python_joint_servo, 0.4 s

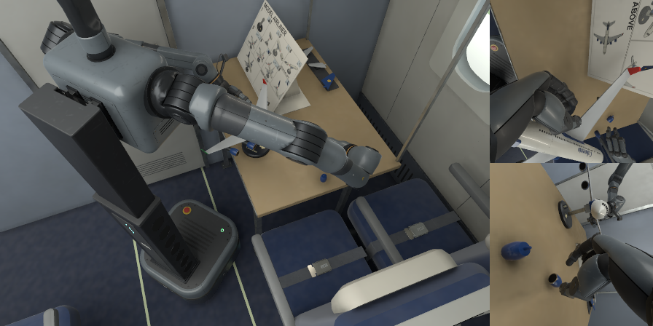R joints 20 83 -81 63 7 67 -5, 416 -497 909, 54 21 -82, -12 98 17, 21, tips 17 21 124, 26 72 125, 6 44 75, -13 40 66. L joints 41 33 -69 89 -102 38 -48, 426 -156 977, -3 -99 -16, -10 -16 98, 20, tips 17 -29 124, 25 -65 125, 6 -64 125, -13 -40 66. Torso joints 815. Base. Camera -320 -660 1939, 44 33 -84, 52 -85 -6
right.servo_j([0.345, 1.444, -1.419, 1.098, 0.128, 1.171, -0.079])
right.gripper.move(0.021)
right.move_thumb(0.017, 0.021, 0.124)
right.move_index(0.026, 0.072, 0.125)
right.move_middle(0.006, 0.044, 0.075)
right.move_ring(-0.013, 0.040, 0.066)
left.servo_j([0.722, 0.569, -1.206, 1.552, -1.775, 0.671, -0.829])
left.gripper.move(0.020)
left.move_thumb(0.017, -0.029, 0.124)
left.move_index(0.025, -0.065, 0.125)
left.move_middle(0.006, -0.064, 0.125)
left.move_ring(-0.013, -0.040, 0.066)
torso.move(0.815)
base.move(0.000, 0.000, 0.000)

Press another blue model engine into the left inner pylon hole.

right.servo_j([0.364, 1.324, -1.433, 0.949, 0.122, 1.195, -0.100])
right.gripper.move(0.020)
right.move_index(0.025, 0.071, 0.125)
left.servo_j([0.722, 0.570, -1.206, 1.555, -1.776, 0.671, -0.827])
left.gripper.move(0.019)
left.move_ring(-0.013, -0.040, 0.067)
